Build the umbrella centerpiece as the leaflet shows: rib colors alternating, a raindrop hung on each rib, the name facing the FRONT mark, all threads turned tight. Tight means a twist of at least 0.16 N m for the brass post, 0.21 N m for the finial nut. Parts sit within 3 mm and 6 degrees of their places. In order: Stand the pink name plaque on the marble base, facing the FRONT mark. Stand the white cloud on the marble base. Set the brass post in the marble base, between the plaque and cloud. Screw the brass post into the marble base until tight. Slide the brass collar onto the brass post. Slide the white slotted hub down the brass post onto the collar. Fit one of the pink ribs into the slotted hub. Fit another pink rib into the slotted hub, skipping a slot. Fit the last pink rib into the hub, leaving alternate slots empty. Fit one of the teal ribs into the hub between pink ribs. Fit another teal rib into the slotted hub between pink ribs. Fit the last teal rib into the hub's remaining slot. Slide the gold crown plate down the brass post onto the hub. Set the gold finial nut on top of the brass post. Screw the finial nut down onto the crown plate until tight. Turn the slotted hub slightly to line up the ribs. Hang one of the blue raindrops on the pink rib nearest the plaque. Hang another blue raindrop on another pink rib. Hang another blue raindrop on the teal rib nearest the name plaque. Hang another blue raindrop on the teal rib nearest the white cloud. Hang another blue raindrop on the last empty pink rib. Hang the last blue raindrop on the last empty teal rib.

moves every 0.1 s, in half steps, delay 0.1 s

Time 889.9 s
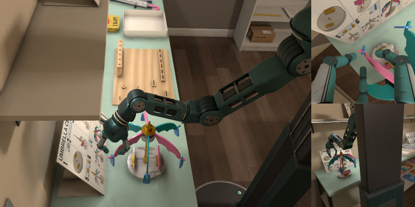C547 R474740415494600500587506549048t500473653i537521653m476514653e557696430

hold
hold
hold
hold
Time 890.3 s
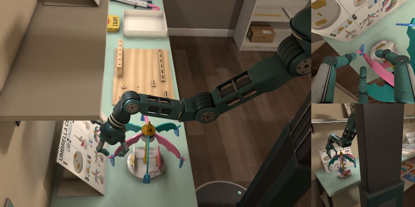C547 R474742416500600500587500549048t500473653i537521653m476514653e554693430

hold
Rt500485500i488493500
hold
Ri488493500
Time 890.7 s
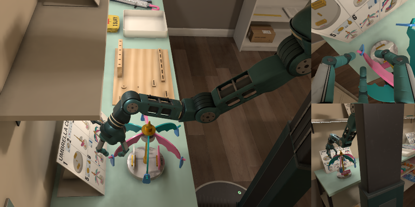C547 R474742416500600500587500549049t500466653i532519653m476514653e555693430

hold
hold
hold
hold
hold
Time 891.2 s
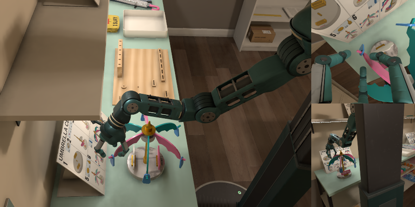C547 R474742416500600500587500549048t500458653i523513653m476514653e555693430

hold
R498508501500502500500
R499516502500506500500
R499520502
R501522502
R500528500
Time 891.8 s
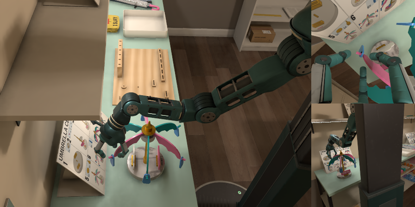C547 R474745416500600500588500547048t500458653i523513653m476514653e555693430

R500536500
R500540500
R500538500
R500530500
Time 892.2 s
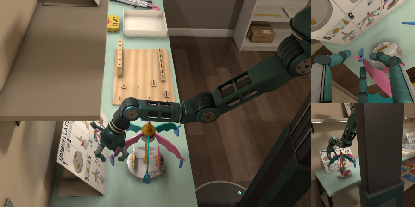C547 R474752416500600500588500547048t500458653i523513653m476514653e555693430

R500520500
R500510500500500500500
hold
hold
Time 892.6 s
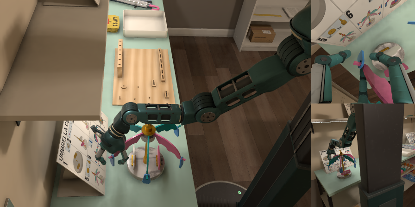C547 R474756416500600500588500547048t500458653i523513653m476514653e555693430

Ri491495500m508495500
Ri492495501m508495501
Ri491495501m508495501
Ri492495499m509495499
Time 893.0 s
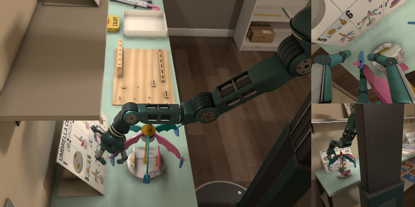C547 R474756416500600500588500547038t500458653i517510654m482510654e555693430

hold
hold
hold
hold
hold
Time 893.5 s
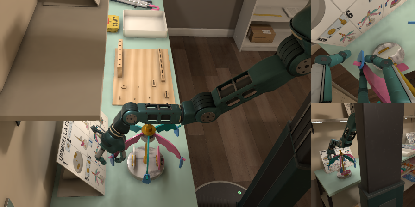C547 R474756416500600500588500547027t500458653i510506652m490506652e555693430

R498500499
R495500497
hold
R498500499
R498500499
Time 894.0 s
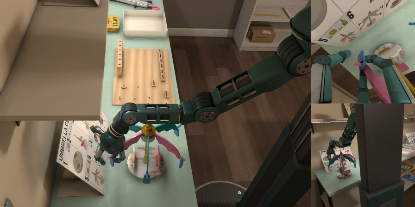C547 R473756416500600500588500547027t500458653i510506652m490506652e554692430

hold
hold
hold
R498498501
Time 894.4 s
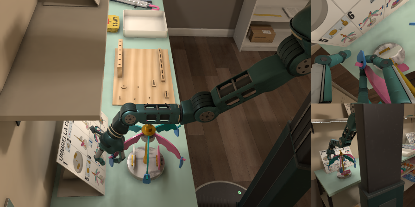C547 R473756416500600500588500547027t500458653i510506652m490506652e554692430

R496498499
R495496497
R495498497
hold
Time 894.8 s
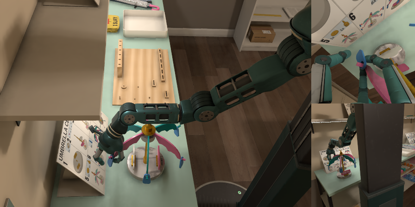C547 R472756415500600500588500547027t500458653i510506652m490506652e553691430

R499500498
hold
R500500500
hold
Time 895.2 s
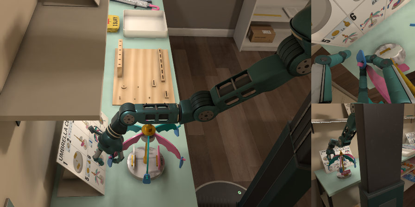C547 R472756415500600500588500547027t500458653i510506652m490506652e552690429

hold
hold
R502500501
hold
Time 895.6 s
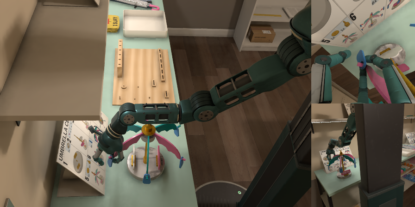C547 R472756415500600500588500547027t500458653i510506652m490506652e552690429

R505500503
hold
R505502503
hold
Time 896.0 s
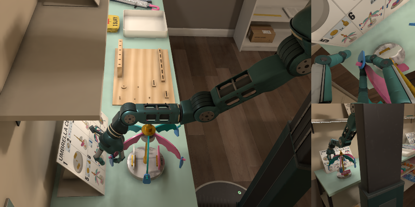C547 R472756415500600500588500547027t500458653i510506652m490506652e553691430

R505500503
hold
hold
hold
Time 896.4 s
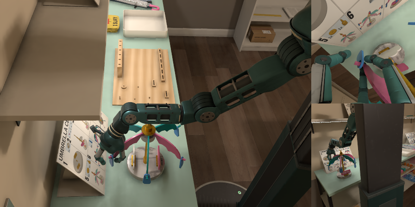C547 R473756416500600500588500547027t500458653i510506652m490506652e554692430

Ri508505500m491505500
Ri508505499m492505499
Ri508505500m492505500
Ri509505501m492505501
Ri506504501m494504501
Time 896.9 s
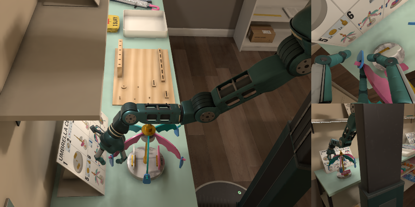C547 R473756416500600500588500547039t500458653i518510652m482510652e554692430

hold
hold
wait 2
R500486500
R500470500
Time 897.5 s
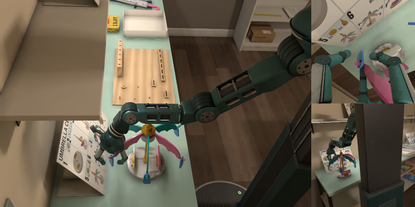C547 R473756416500600500588500547047t500458653i523513653m477514653e554692430

R500448500
R500430500501498502500
R501410502507492517500
R502400506514482533500
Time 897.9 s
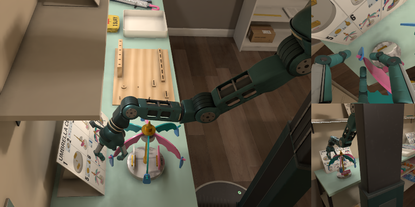C547 R473746416499600500588501547047t500458653i523513653m477514653e555693430

R507402510526468546500
R509408516539458553500
R512416519551454554500
R513420521559454551500
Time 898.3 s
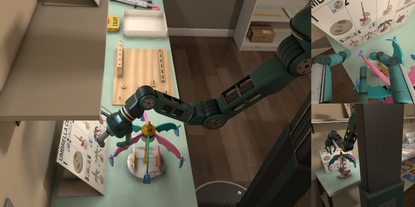C547 R473727418469594513574516565047t500458653i523514653m477514653e564702429

R513422523566454545500
R516426525569456542500
R516430526572458537500
R519436528575462534500
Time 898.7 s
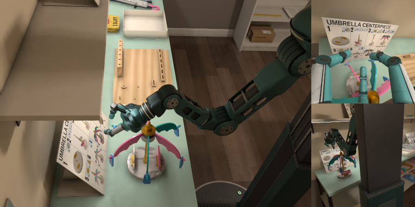C547 R475709423433567533545501589047t500458653i523514653m477514653e575709429

R519438528578464531500
R521444529579466527500
R522448531582468524500
R524454531583470521500
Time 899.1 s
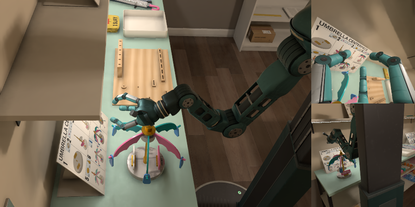C547 R479696429412529538525460588047t500458653i523514653m477514653e584713430

R526460530584472517500
R528466531586474514500
R530472531586474510500
R532478530587476505500
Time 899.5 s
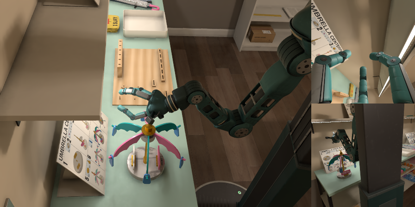C547 R484686435404497527518419555047t500458653i523514653m477514653e593716434

R534486530588476503500
R536494529588476501500
R540500528587476497500
R542506527588478493500
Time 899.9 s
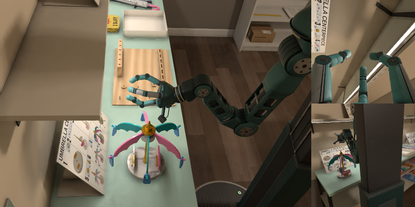C547 R490683441401485503515401501047t500458653i523514653m477514653e599718436

R543516525586478489500
R545522524587476484500
R546530522584474481500
R546536520583474477500
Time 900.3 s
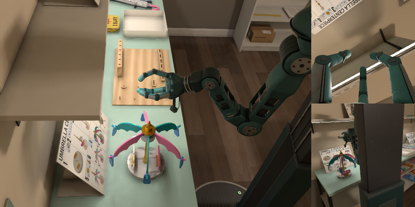C547 R499686446402498480513417446047t500458653i523514653m477514653e604719438

R547544517582472474500
R551550516581468470500
R552558512575466465500
R552566507572462462500
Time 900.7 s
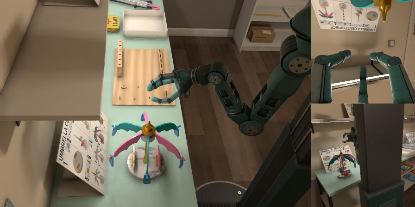C547 R510695449410531469517457411047t500458653i523514653m477514653e607719439

R553570503569458459500
R557572502564454456500
R558574497560450455500
R557578496557446452500
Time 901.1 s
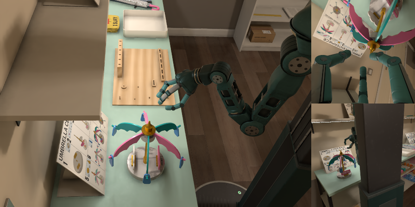C547 R521710450434569470537495407047t500458653i523514653m476514653e608719438

R554582499554444450500
R547584505550444450500
R536584510544448451500
R527580513536452454500
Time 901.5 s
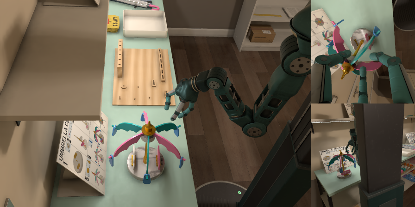C547 R533728451472594483570509429047t500458653i523514653m476514653e609720437

R516562512525466465500
R507542510517480478500
R502520506508490491500
hold
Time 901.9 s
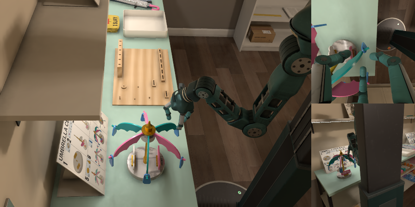C547 R538741454499600499587500451047t500458653i523514653m476514653e609720437

R500500500500500500500
hold
hold
Rt500510500i510506500
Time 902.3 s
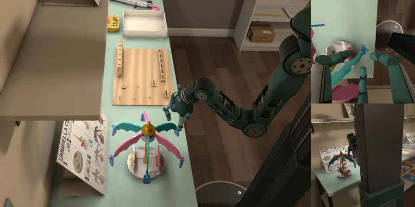C547 R538742454500600500588500452047t500458653i523514653m476514653e608720437

Rt500515500i511506500
Ri511506500
Ri507504500
hold
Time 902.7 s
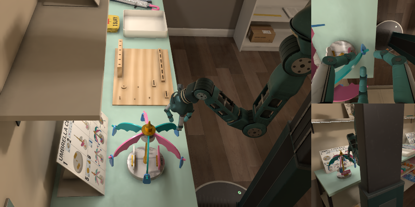C547 R538742454500600500588500452046t500472653i534519653m476514653e608720437

hold
hold
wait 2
R498506501500498500500
R497512503500494500500
